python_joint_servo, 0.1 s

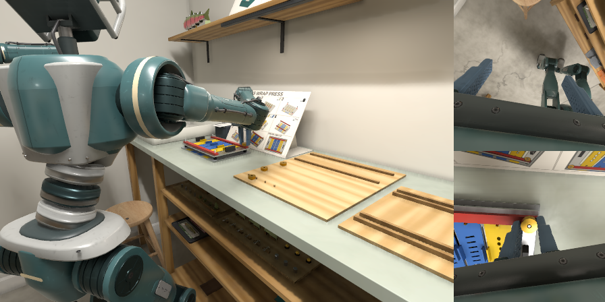R joints 73 30 -59 58 -114 100 42, 599 -279 55, 0 0 -100, -34 -94 0, 24. L joints -12 115 26 111 118 -92 30, 364 370 236, 0 0 -100, 0 -100 0, 110. Torso joints 374. Base. Camera -458 -530 327, 92 29 -28, 29 -96 -3
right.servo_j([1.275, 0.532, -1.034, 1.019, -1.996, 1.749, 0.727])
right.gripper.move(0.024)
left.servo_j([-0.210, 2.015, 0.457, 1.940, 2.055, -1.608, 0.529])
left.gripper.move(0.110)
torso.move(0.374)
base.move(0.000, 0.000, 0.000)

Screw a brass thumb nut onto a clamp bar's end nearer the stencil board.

right.servo_j([1.261, 0.519, -0.995, 1.009, -2.029, 1.764, 1.195])
right.gripper.move(0.012)
left.servo_j([-0.211, 2.016, 0.458, 1.940, 2.055, -1.607, 0.529])
